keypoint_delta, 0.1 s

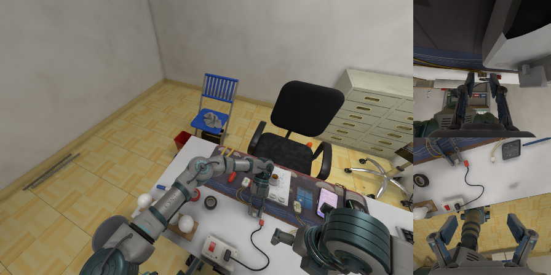R 225 492 45, 0 100 0, 81 0 -59, 96. L 217 736 221, -20 67 -72, 96 0 -27, 32. Base. Camera 1475, 0 73 68, 100 0 0

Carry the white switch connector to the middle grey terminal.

R500500500 L500503501469499508530499491 B500500500
